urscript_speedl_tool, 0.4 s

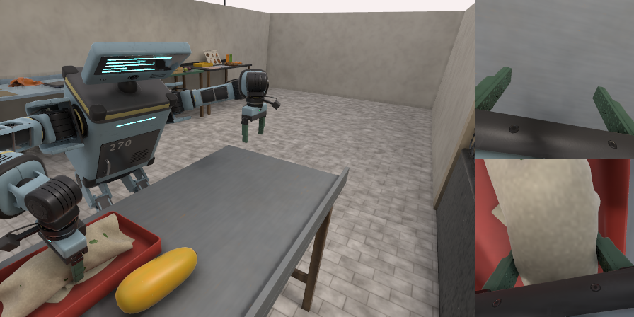R -387 500 468, -20 97 14, -81 -25 53, 83. L 74 364 1015, 1 100 0, -57 0 -82, 110. Base. Camera 541, 1 42 91, 100 -3 0

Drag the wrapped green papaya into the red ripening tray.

speedl(in_tool([0.000, -0.001, 0.007, -0.14, 0.02, 0.00]), a=5) # right
rq_move(15) # right
speedl(in_tool([0.000, 0.000, 0.000, 0.00, 0.00, 0.00]), a=5) # left
rq_move(0) # left
set_base([0.000, 0.000, 0.000])
